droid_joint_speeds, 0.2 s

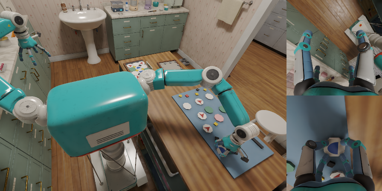R joints 97 133 108 75 67 68 -33, -371 -555 30, 0 1 -100, 86 51 0, 43, tips 0 -27 123, 29 0 123, 0 30 123, -30 0 123. L joints 119 66 -92 83 -61 97 -49, 498 283 274, 0 0 -100, 0 -100 0, 126, tips 0 73 123, 73 0 123, 0 -73 123, -73 0 123. Torso joints 339. Base. Camera -433 13 768, 60 -32 -74, -41 -91 6

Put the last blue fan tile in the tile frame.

[-0.10, -0.07, -0.02, 0.06, 0.03, 0.11, -0.03, 0.77, 0.000, 0.008, -0.002, -0.010, 0.000, -0.005, 0.000, -0.008, -0.005, 0.008, 0.000, -0.005, -0.01, 0.00, 0.00, -0.01, 0.00, 0.00, -0.01, 0.00, 0.000, 0.000, 0.000, 0.000, 0.000, 0.000, 0.000, 0.000, 0.000, 0.000, 0.000, 0.000, 0.000, 0.000, 0.000, 0.00]
